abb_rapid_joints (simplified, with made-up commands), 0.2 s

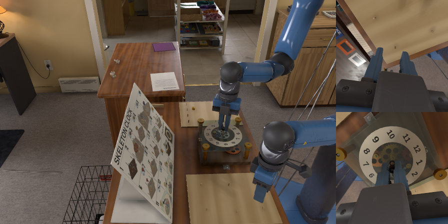R joints -36 11 97 3 -103 -31, 428 51 116, 4 9 -99, 92 -38 0, 12. L joints 23 -6 113 0 -107 -60, 367 340 91, 0 0 -100, -60 -80 0, 35. Torso joints 759. Base. Camera 644 834 752, 0 -81 -58, -100 2 -2
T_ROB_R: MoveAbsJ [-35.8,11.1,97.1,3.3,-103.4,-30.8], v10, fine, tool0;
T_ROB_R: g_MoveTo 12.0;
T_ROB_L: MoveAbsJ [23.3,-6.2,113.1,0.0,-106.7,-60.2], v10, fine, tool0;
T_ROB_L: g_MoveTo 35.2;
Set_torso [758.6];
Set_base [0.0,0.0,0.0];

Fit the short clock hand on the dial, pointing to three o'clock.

T_ROB_R: MoveAbsJ [-35.8,11.0,96.3,3.3,-102.4,-30.9], v30, fine, tool0;
T_ROB_R: g_MoveTo 0.2;
Set_base [0.1,-0.1,0.0];
